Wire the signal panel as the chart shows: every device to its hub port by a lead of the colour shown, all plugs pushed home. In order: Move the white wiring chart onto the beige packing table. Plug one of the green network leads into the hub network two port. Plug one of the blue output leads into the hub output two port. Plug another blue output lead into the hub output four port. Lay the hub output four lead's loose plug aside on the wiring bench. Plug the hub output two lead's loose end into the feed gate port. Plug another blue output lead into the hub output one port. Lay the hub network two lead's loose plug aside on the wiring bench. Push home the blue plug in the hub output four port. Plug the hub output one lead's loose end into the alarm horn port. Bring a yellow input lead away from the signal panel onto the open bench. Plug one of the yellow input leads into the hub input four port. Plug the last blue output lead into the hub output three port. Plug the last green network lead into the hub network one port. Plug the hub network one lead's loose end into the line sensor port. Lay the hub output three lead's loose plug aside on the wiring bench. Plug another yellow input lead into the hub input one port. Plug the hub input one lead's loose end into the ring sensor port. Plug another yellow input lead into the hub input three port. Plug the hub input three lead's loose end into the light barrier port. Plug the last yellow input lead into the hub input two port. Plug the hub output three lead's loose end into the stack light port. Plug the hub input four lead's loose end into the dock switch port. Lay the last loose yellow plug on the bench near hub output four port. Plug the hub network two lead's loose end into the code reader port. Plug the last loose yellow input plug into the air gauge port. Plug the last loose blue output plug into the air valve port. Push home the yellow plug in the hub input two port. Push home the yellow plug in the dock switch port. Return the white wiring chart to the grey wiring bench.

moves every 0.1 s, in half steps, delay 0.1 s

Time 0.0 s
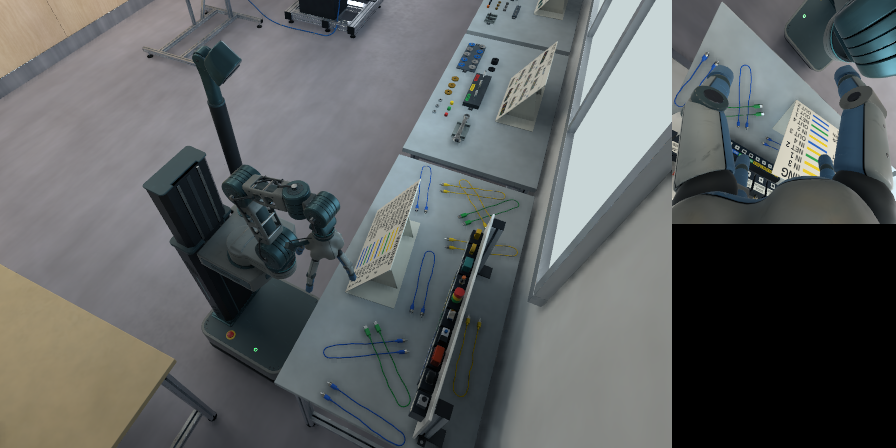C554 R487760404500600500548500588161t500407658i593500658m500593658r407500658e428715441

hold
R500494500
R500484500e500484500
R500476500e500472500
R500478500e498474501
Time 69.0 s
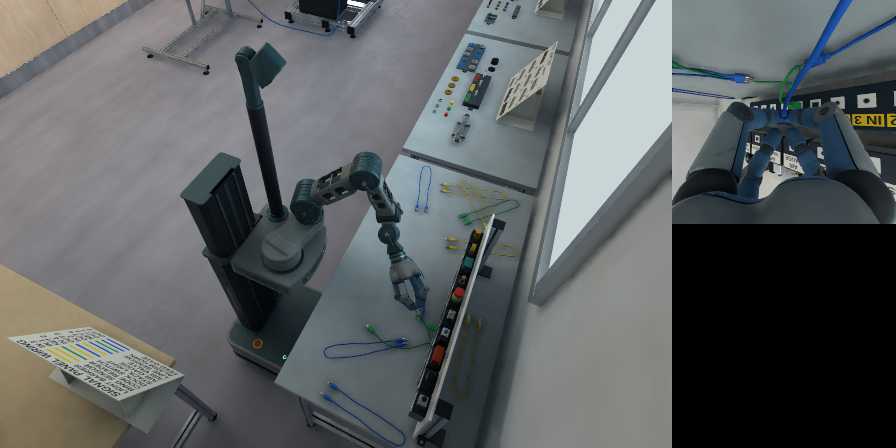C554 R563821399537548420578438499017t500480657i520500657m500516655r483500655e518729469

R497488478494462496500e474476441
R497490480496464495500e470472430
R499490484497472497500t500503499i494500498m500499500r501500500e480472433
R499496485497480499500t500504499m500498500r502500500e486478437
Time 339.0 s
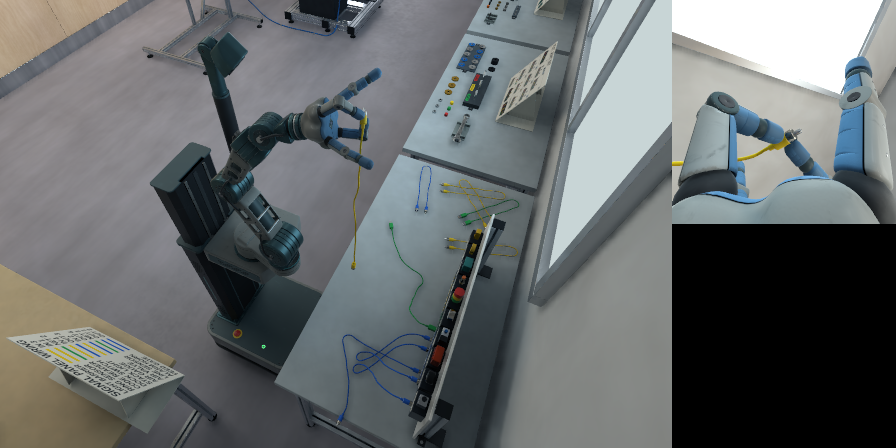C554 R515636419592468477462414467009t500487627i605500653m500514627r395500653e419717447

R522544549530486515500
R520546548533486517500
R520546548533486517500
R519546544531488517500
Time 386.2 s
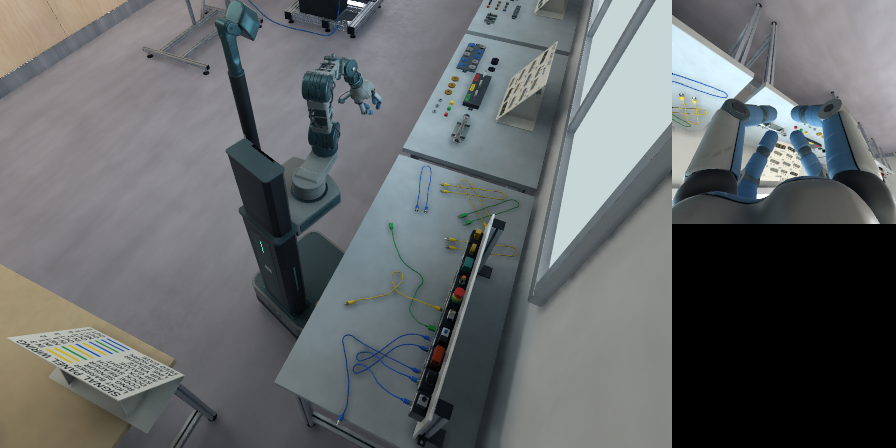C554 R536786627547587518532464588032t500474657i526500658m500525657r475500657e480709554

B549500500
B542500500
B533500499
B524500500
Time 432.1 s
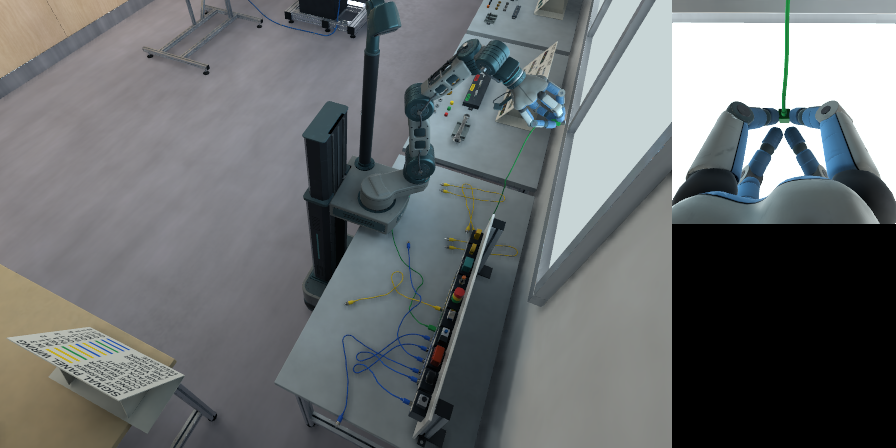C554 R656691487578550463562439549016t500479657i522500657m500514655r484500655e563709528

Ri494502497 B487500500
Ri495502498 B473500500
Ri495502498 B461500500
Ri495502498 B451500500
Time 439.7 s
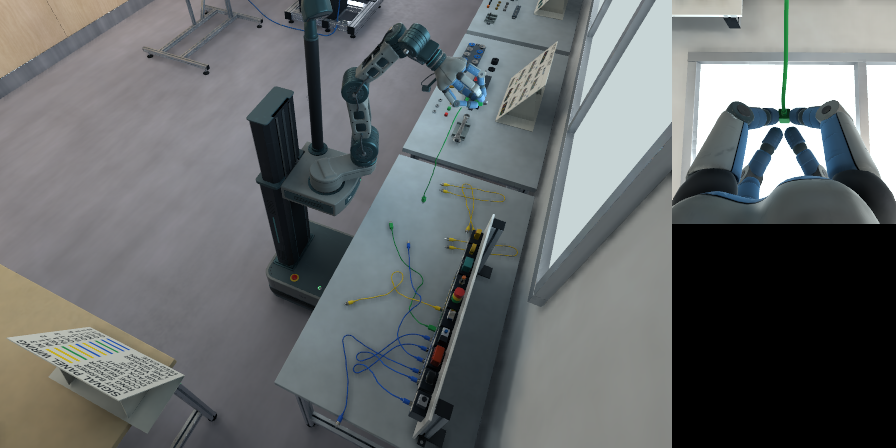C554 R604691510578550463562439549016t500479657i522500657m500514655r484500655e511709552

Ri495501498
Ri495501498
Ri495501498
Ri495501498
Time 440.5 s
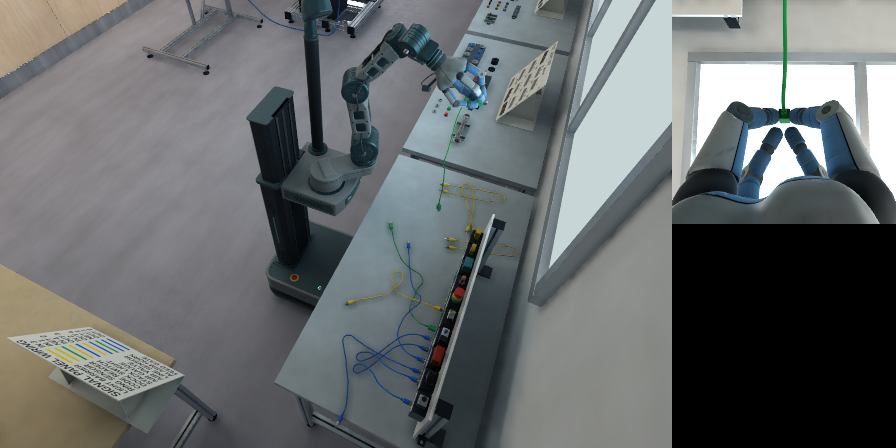C554 R604691510578550463562439549016t500479657i522500657m500514655r484500655e511709552

Ri495501498
Ri495501498
Ri495501498
Ri495501498
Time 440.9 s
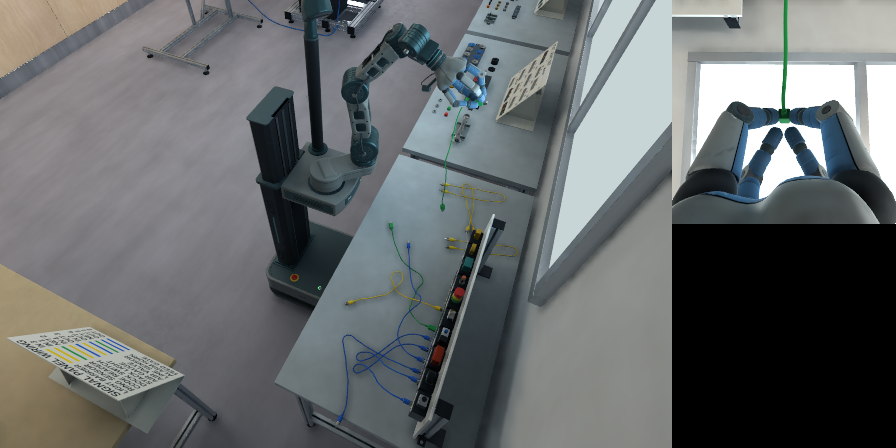C554 R604691510578550463562439549016t500479657i522500657m500514655r484500655e511709552

Ri495501498
Ri495501498
Ri495501498
Ri495501498
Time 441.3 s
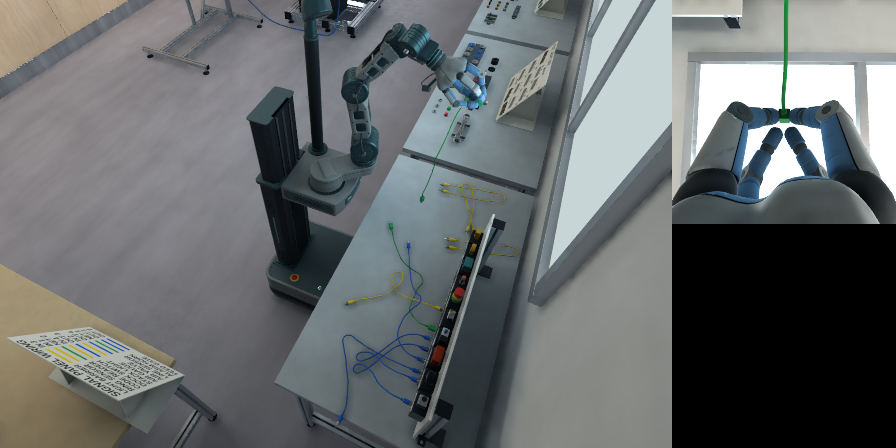C554 R604691510578550463562439549016t500479657i522500657m500514655r484500655e511709552

Ri494501498
Ri494501498
Ri494501498
Ri495501498
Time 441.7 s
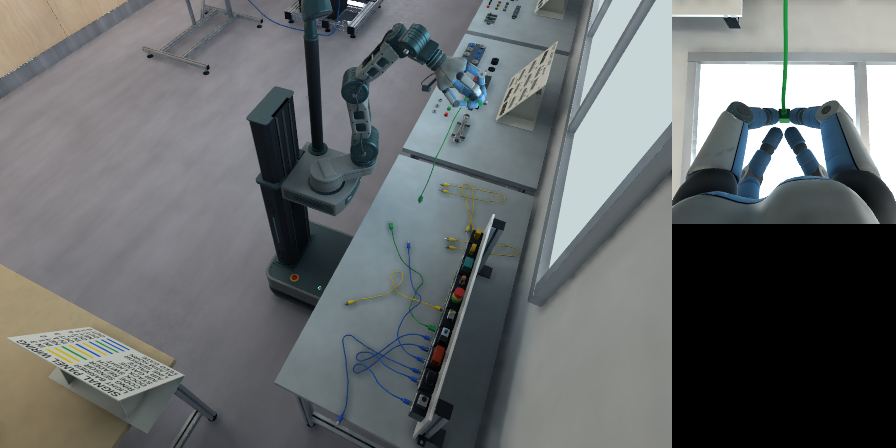C554 R604691510578550463562439549016t500479657i522500657m500514655r484500655e511709552

Ri495501497
Ri495501497
Ri495501498
Ri495501498
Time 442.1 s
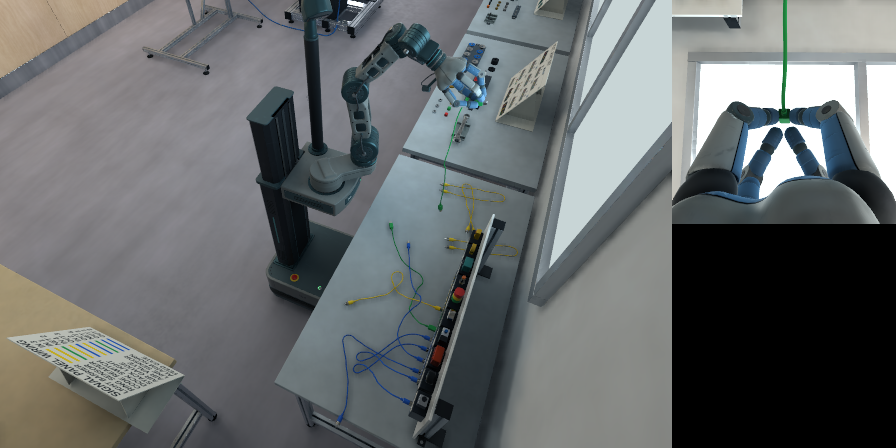C554 R604691510578550463562439549016t500479657i522500656m500514655r484500655e511709552

Ri495501498
Ri494501498
Ri494502498
Ri494502498
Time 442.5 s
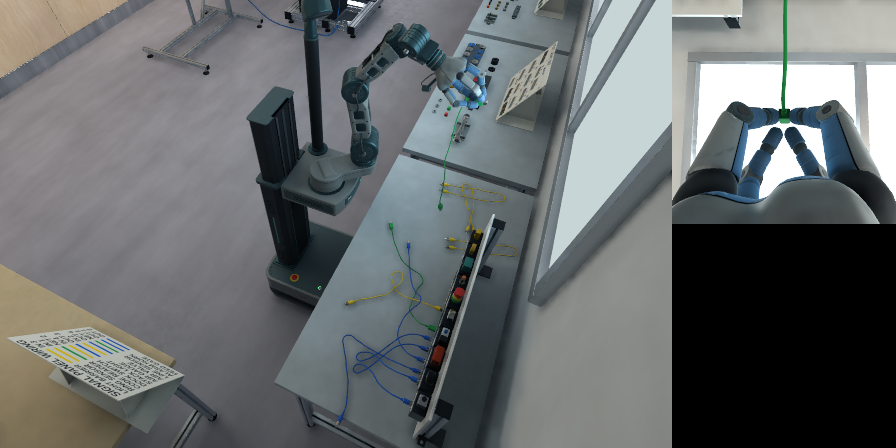C554 R604691510578550463562439549016t500479657i522500656m500514655r484500655e511709552

Ri494501498
Ri495501498
Ri495501498
Ri494501498
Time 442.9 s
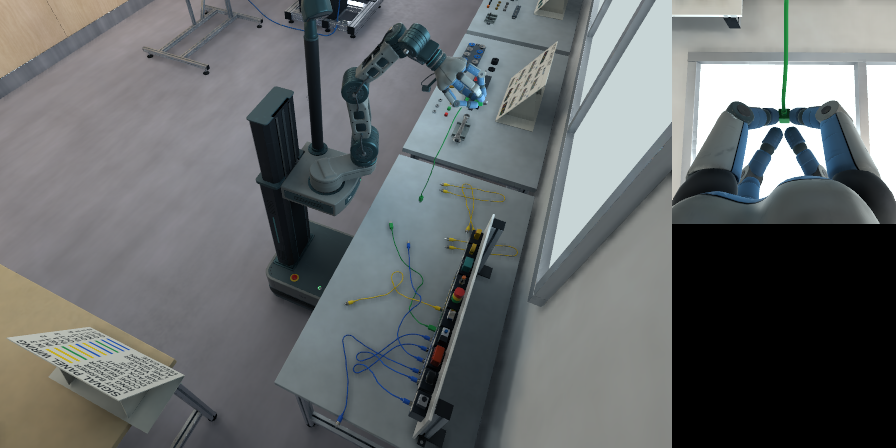C554 R604691510578550463562439549016t500479657i522500657m500514655r484500655e511709552

Ri494501498
R495512497500502500500i494501498
R483538489501504503500i495501497
R470560479502506505500i495501497
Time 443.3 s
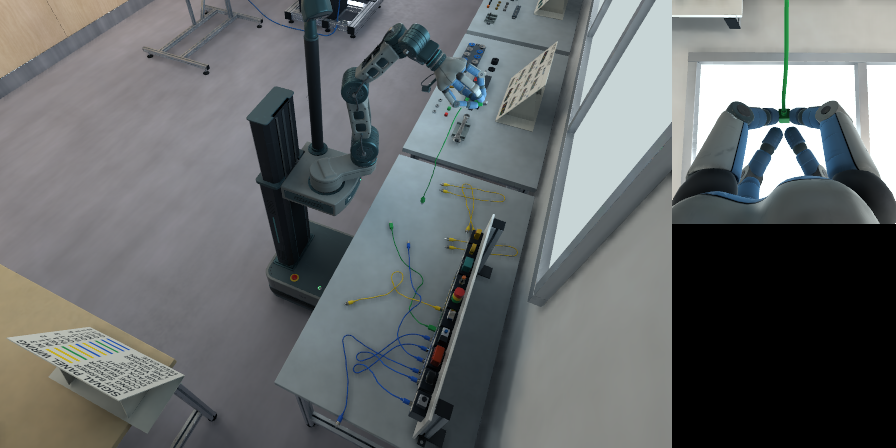C554 R604692510578550463562439549016t500479657i522500657m500514655r484500655e510709551

R463574462504508506500i493502497m500499500r501500500
R461576448505510507500t500504498i492502497m500498499r502500499
R461572434505508509500t500505498i491502496m500497498r503500498
R462568426505506509500t500506498i490502496m500496498r504500498
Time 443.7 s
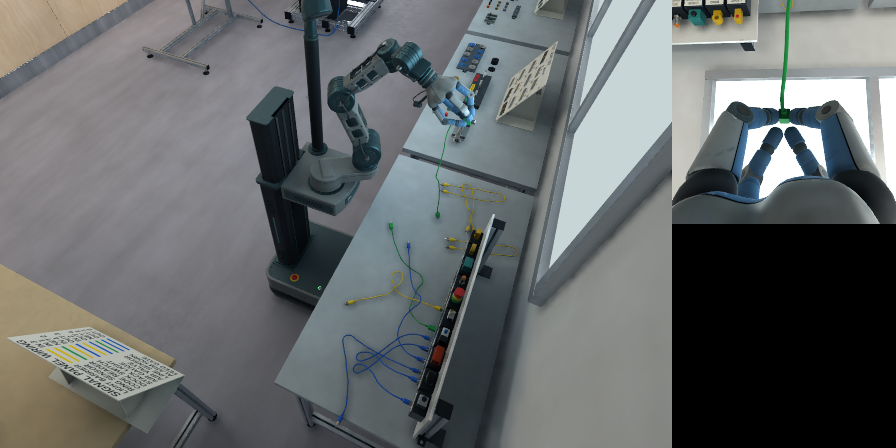C554 R596707503574553459567440544016t500479657i521500656m500514655r485500655e497713543

R465564421505506507500t500507497i489502495m500496498r504500498
R466562419505506507500i489502495m500496498r504500498
R465560421505506507500i489502495
R467560422504506506500i489502495
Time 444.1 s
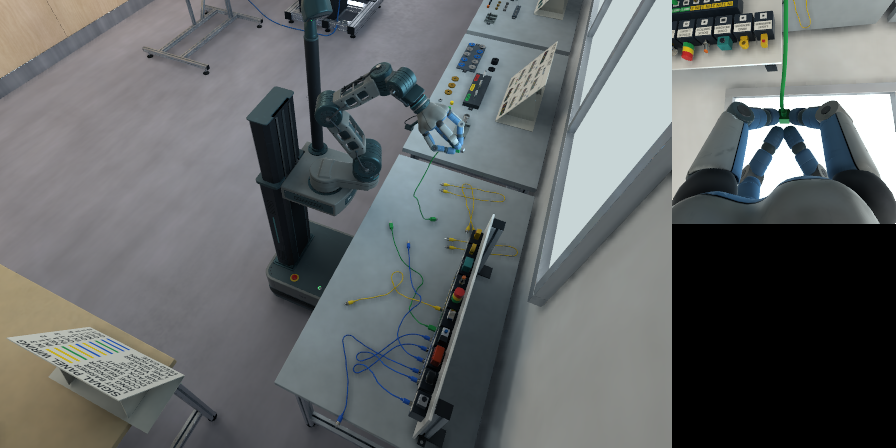C554 R589721486569558457572443539012t500480657i521500656m500511653r488500653e487718531

R468562420502504505500i489502495
R469564421503504504500i489502495r502500499
R469564423501504503500i489502495
R470566425501504503500i489502495
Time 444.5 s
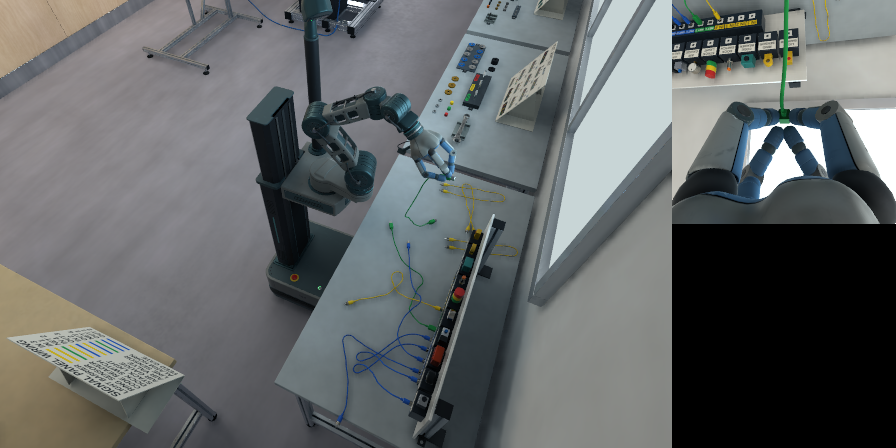C554 R582735469565562456576445535012t500480657i521500656m500511653r488500653e477720519

R470568428502504501500i489502495
R471572426502504501500i489502495
R475572428502502501500i489502495
R479574430502502501500i489502495
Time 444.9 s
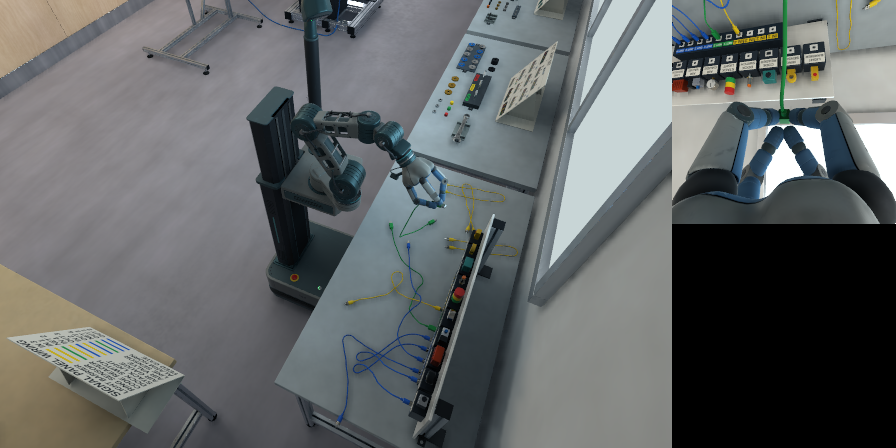C554 R575750453563563454578446532012t500480657i521500656m500511653r488500653e471718515

R479576428502504501500i489502495
R480576426i489502495
R484576428499498502500i489502495
R484578428499494502500i489502495
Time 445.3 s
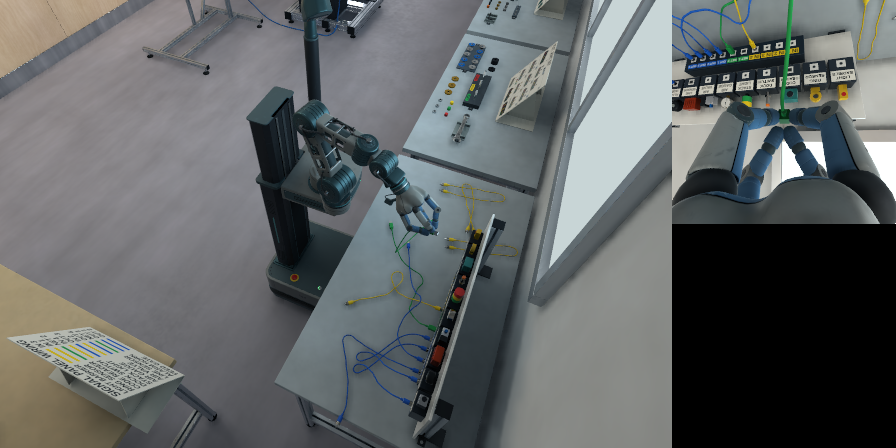C554 R571766438561564454579446529012t500480657i521500656m500511653r488500653e475712512

R486578429500494500500i489502495
R486580429500494500500i489502495
R489580430500492500500i489502495
R487582429500492500500i489502495
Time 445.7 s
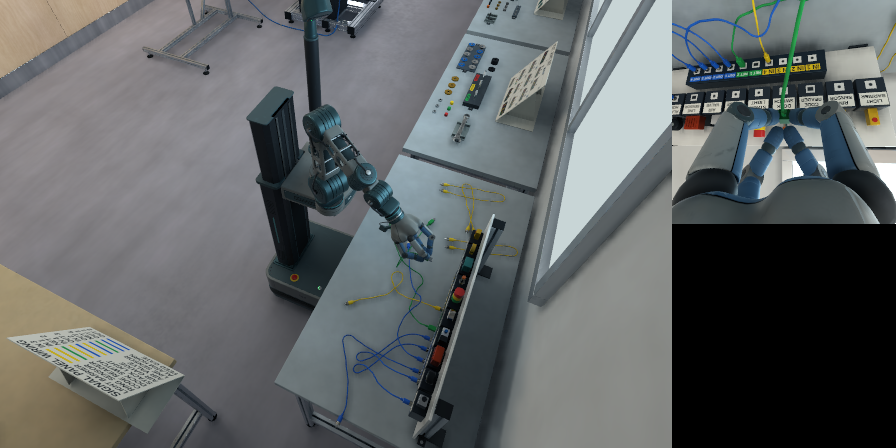C554 R568783423563565457578446532012t500480657i521500656m500511653r488500653e484708499

R487584431499494502500i489502495
R484588437497492501500i489502495
R484590441498490499500i489502495
R489590441498488499500i489502495
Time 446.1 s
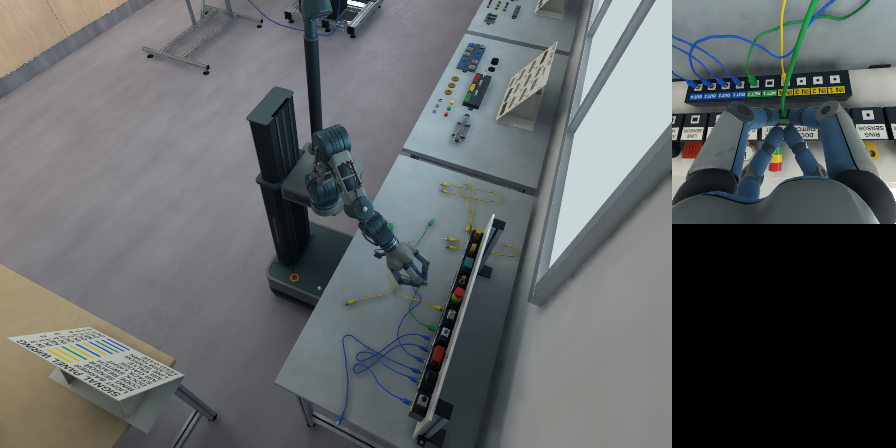C554 R565801410565566461576447537012t500480657i521500656m500511653r488500653e492711478

R499590442499486502500i489502495
R518580449499488502500i489502495
R538560458498492499500i489502495
R549538468i489502495
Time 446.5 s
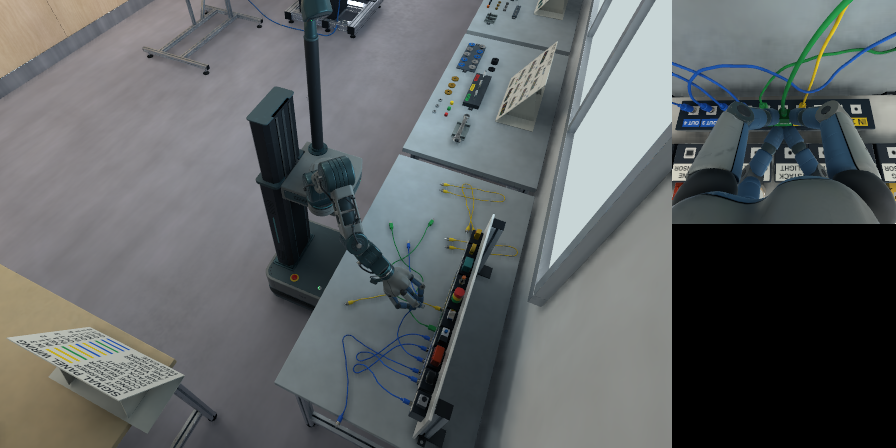C554 R565820399568566468573447543012t500480657i521500656m500511653r488500653e496723457

R548522479i489502495
R535512488i489502495
Rt500505498i491502496m500499500r501500500
R504500497t500502499i494502497m500503501r497500501
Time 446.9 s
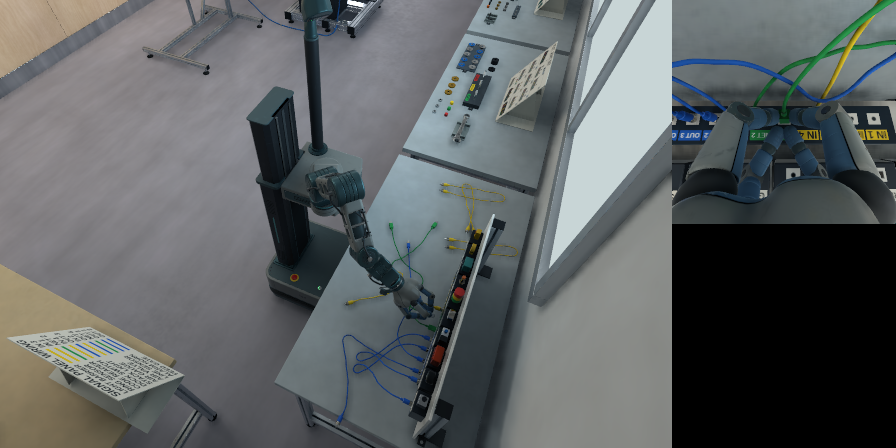C554 R574826394569565468572446545012t500480657i521500656m500511653r488500653e502729451

Ri496501498m500504502r496500502
Ri495501498
Ri495501498
R503504499501502503500t500507497i489501495m500495497r505500497
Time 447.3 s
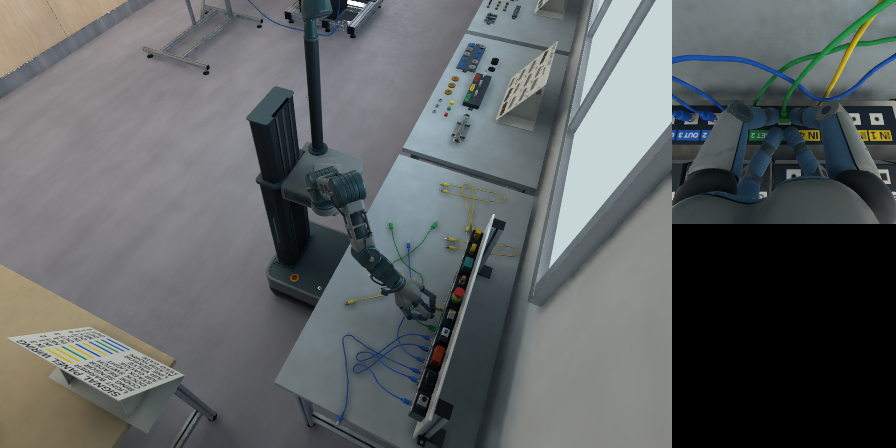C554 R574826394569565468572447545016t500479657i521500656m500514655r485500655e503729451

R510508498501504507500t500512494i481501490m500487492r513500492
R514506498t500514493i479501488m500485491r515500491
R512502497i480501489
R504500495i480501489m500490494r510500494
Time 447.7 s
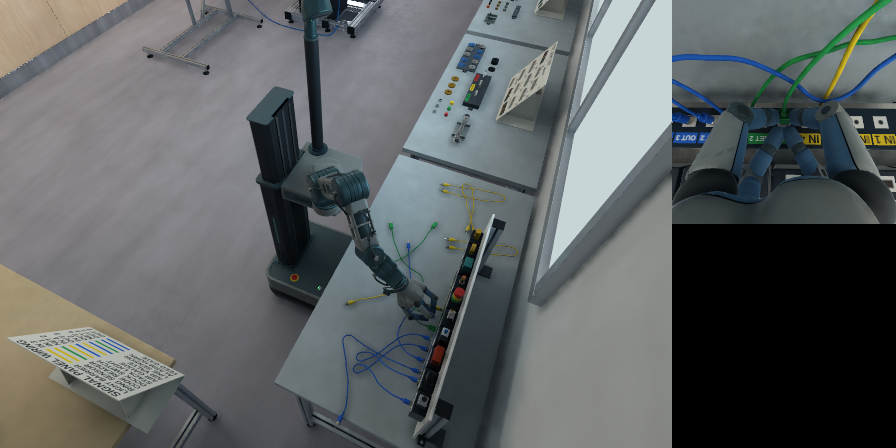C554 R576827393566568467574449543010t500481656i520500656m500509652r489500652e506729452

R504500497i480501489
Ri480501489
Ri480501489
Ri480501489
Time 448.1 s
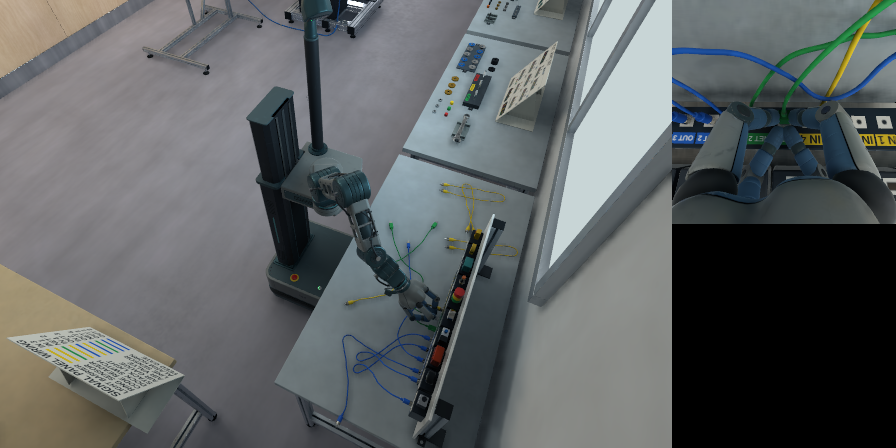C554 R577827393566568467574449543009t500481656i520500656m500509652r490500652e506730452

Ri480501489
Ri480501489
Ri480501489
Ri480501489
R500502500
R505502498
R509500495
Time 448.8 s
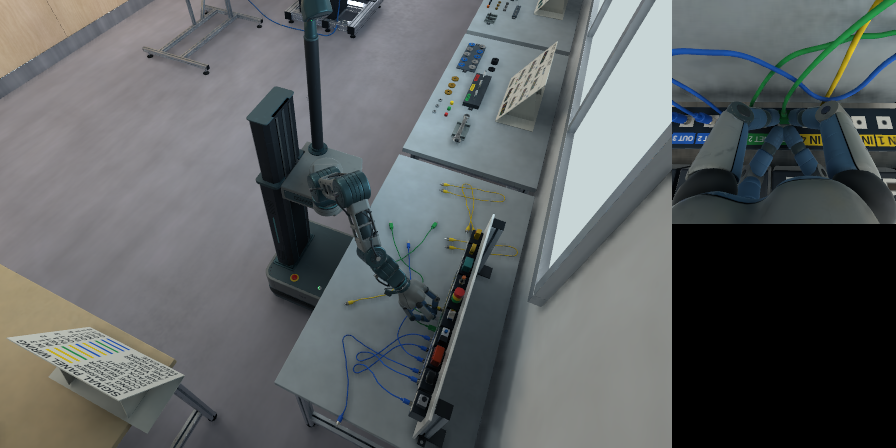C554 R577827393566568467574449543009t500481656i520500656m500509652r490500652e506730451

R513498495
R513498495
R515496496
R520496496t500515493i476501487m500486492r514500492
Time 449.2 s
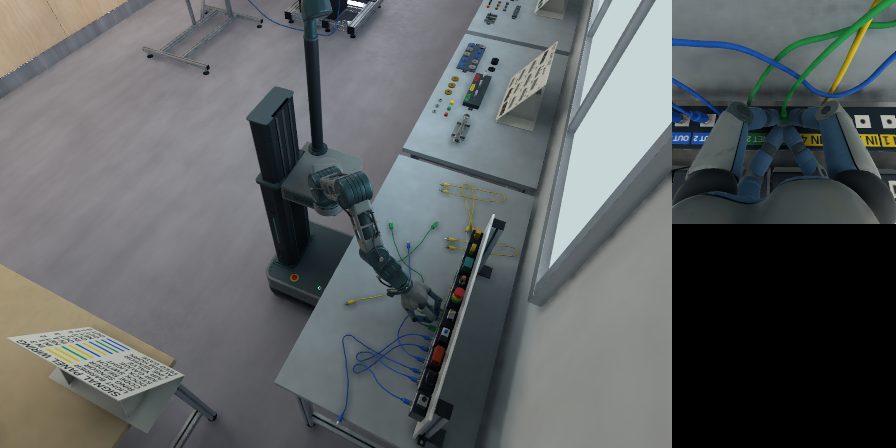C554 R579827392566568467574449543009t500481656i520500656m500509652r490500652e508731451

R517496497t500519490i472501483m500482488r518500488
Rt500522488i468501479m500478485r522500485
R512498499t500524486i464501475m500475481r526500481
Rt500527483i461501471m500472477r529500477
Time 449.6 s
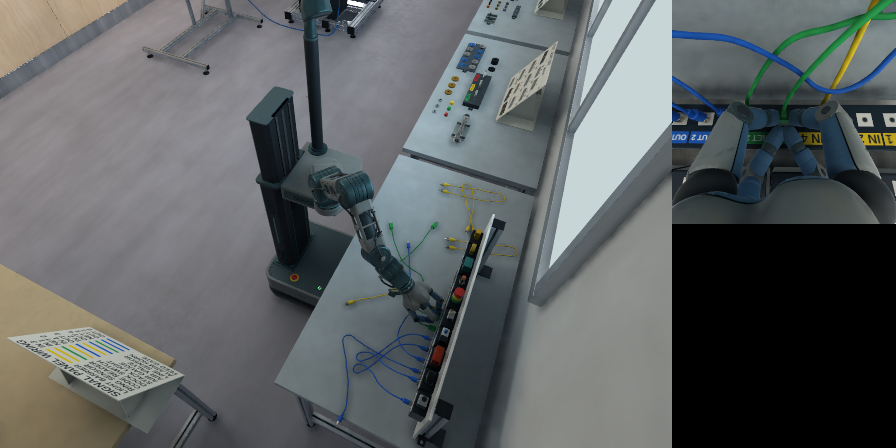C554 R580827391565568467575449543007t500481656i519500655m500508652r490500652e509731451

Rt500528482i460501469m500471475r530500475
R513498500t500525485i463501473m500474479r527500479
R510498498t500512494i482500490m500487491r513500491
R507498499t500499500i501500500m500501500r499500500
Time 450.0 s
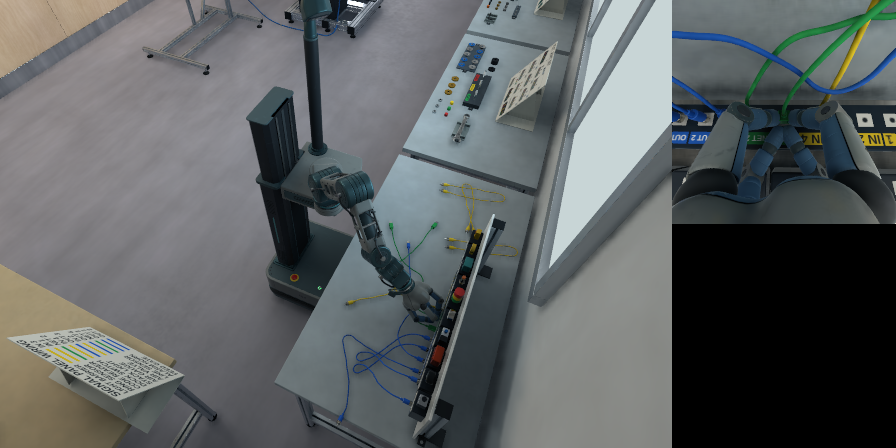C554 R580827391565568467575449543007t500482656i519500655m500507651r490500652e509731451

R503500499t500497500i503500500m500503500r497500500
R500500500t500497500m500503500
R500502500
hold
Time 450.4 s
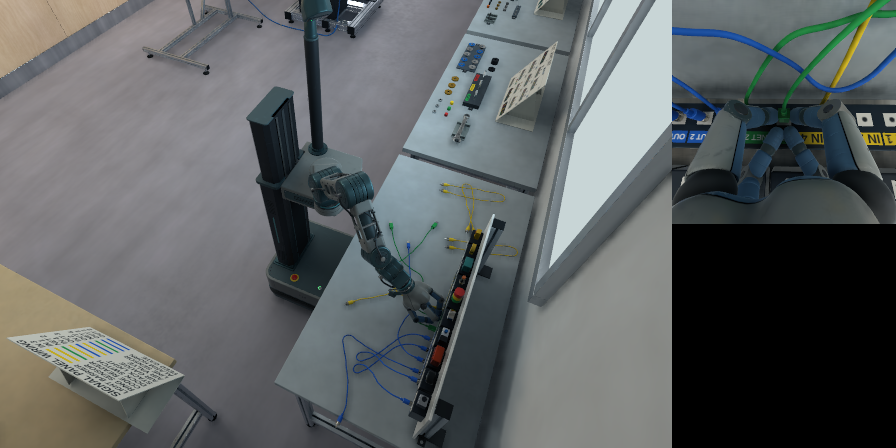C554 R580827391566568467574449543015t500477656i523500656m500511652r487500652e509731451

hold
R497500501t500501500
R494502504496500494500
R489502504494498486500
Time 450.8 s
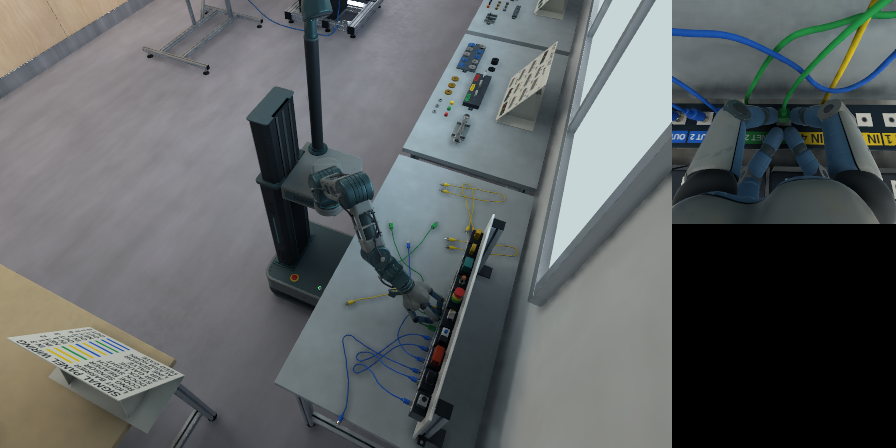C554 R580827391566567467574449544016t500477656i523500656m500512652r487500652e508731451

R487502505493498479500t500501499
R486502506491500478500
R486502506489500477500
R488500507491498478500
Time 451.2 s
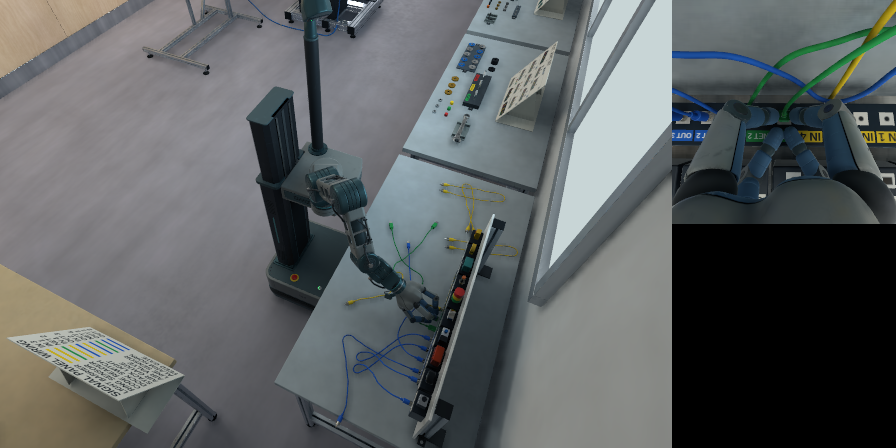C554 R578827392575555463566441547015t500478656i523500656m500512652r487500652e504734448

R489502504494498484500
R496500503497500492500t500499501m500505502r496500502
Rt500498501i501500501m500509503r493500503
Rt500498501m500510504r491500504
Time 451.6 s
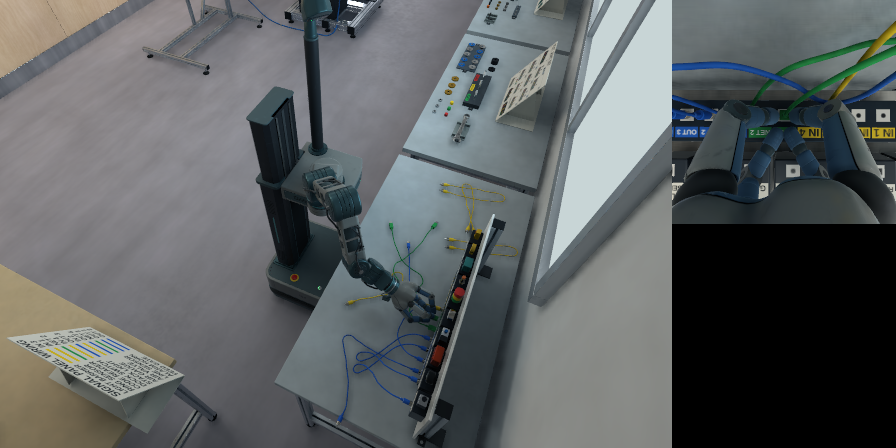C554 R576827393580546462560437550017t500478656i523500656m500514653r485500653e500738444

Rt500498501i502500502m500508504r492500504
Rm500506503
R500500500
R501500498r498500500
R506502496r498500500
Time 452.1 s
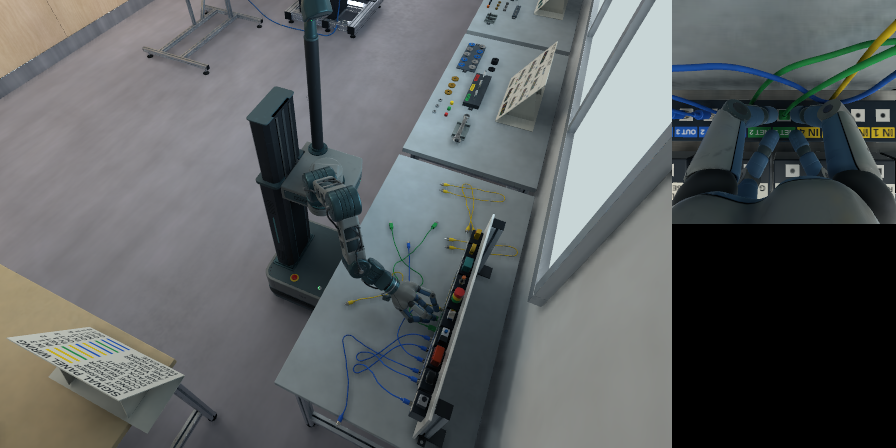C554 R576827393580546462560437550029t500476657i525500657m500524657r477500657e500738444

R512502494m500501500
R513502495
R511500496t500499500
hold
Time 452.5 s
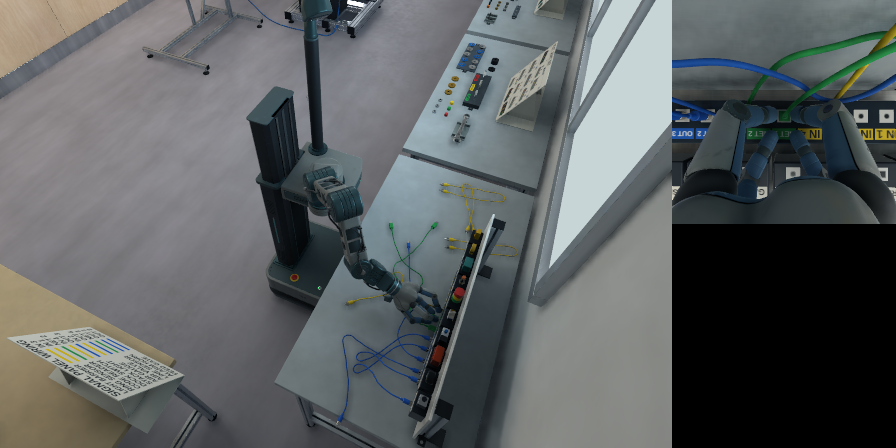C554 R578827392580546462560437550030t500475657i525500658m500525657r475500657e501739444

R503500499
Rt500504500i495500500m500496500r504500500
hold
Rt500505500i495500500m500496500r504500500
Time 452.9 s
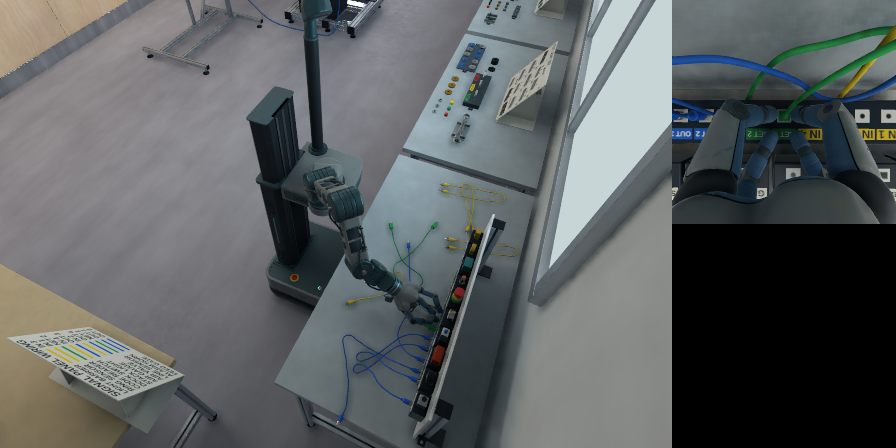C554 R578827392580546462560437550030t500475657i524500658m500524657r475500657e502739444

Rt500499500i500500499m500495500r504500500
Rt500499500i500500499r504500500
Rt500506498i490500496m500493497r507500497
Rt500519491i472500485m500477486r523500486
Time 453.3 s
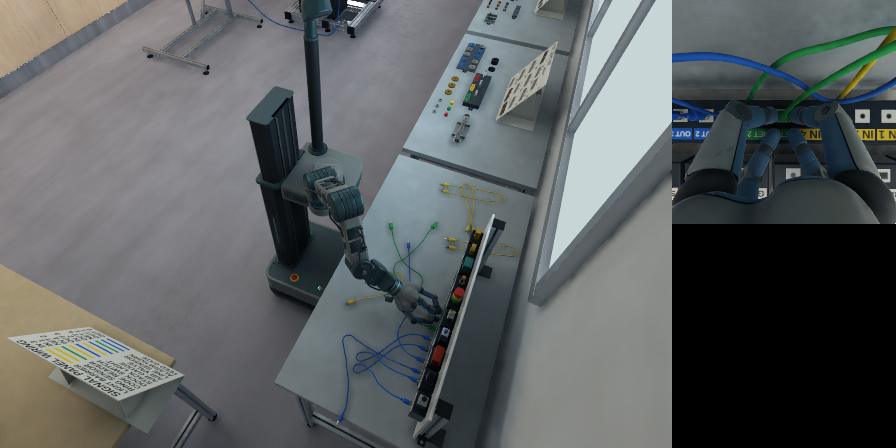C554 R579827392580546462560437550023t500477658i523500658m500518657r481500657e502739444

Rt500528483i459500471m500465473r535500473
Rt500530480i456500466m500466471r534500472
Rm500470475r530500475
hold
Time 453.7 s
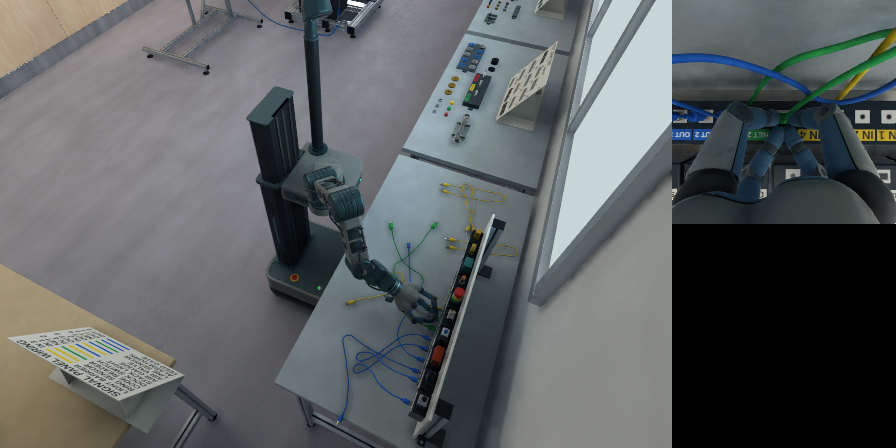C554 R579827392580546462560437550008t500481656i519500656m500508651r491500651e502739444

R500500500
R498502499
hold
hold
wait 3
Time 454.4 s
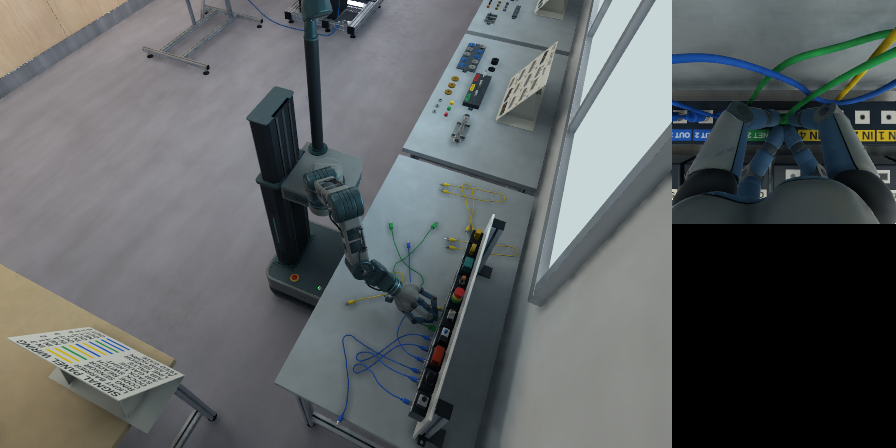C554 R579828392580546462560437550007t500481656i519500656m500508651r491500651e502739444

R498500499
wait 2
R499500497
R502500496
R506500496
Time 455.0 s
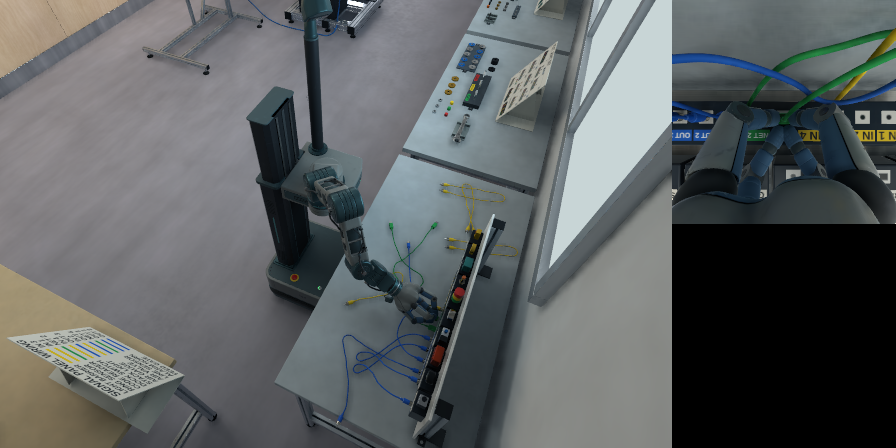C554 R579828392580546462560437550007t500481656i519500656m500508651r491500651e502740444

R513500495
R518498495
R522496495
R526496492
